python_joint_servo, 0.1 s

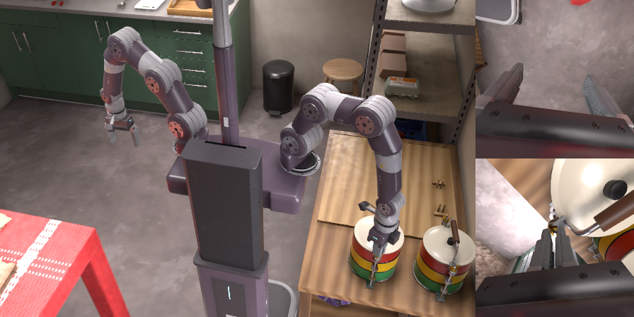R joints 117 22 45 100 1 13 2, -81 -472 203, 0 -1 -100, 87 -49 1, 10. L joints 72 28 21 107 0 24 -72, 172 528 267, 0 0 -100, 0 100 0, 94. Torso joints 882. Base. Camera -1029 -344 1396, 71 24 -67, 28 -96 -5
right.servo_j([2.035, 0.384, 0.787, 1.741, 0.021, 0.224, 0.030])
right.gripper.move(0.010)
left.servo_j([1.250, 0.485, 0.371, 1.870, -0.001, 0.418, -1.249])
left.gripper.move(0.094)
torso.move(0.882)
base.move(0.000, 0.000, 0.000)

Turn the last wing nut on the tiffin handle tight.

right.servo_j([2.036, 0.391, 0.794, 1.736, 0.015, 0.211, -0.445])
